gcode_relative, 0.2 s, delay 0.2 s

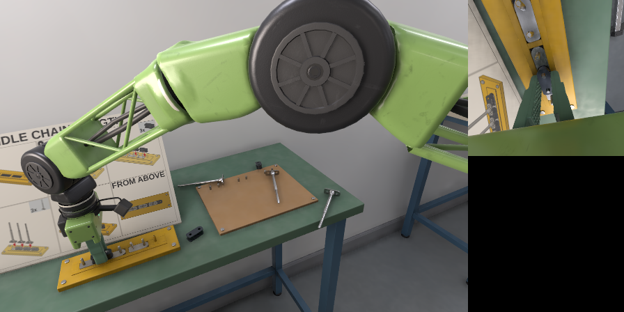R 1086 325 835, -1 0 -100, -84 55 1, 17. Base. Camera 568 488 1299, 55 -69 -47, -81 -58 -8

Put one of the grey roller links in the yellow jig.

G91 G1 X0.0 Y0.0 Z0.0 A0.0 B0.0 C0.0 S31.8
